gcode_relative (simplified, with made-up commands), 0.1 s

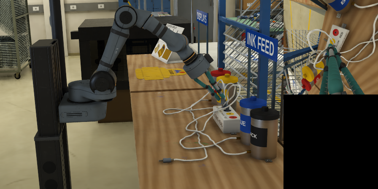R 654 -143 143, 61 1 -79, -39 -87 -31, 11. Base. Camera 250 -1930 636, 4 97 -25, 100 -5 -3

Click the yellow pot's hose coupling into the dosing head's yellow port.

G91 G1 X7.6 Y0.9 Z-4.0 A0.0 B0.0 C0.0 S0.0
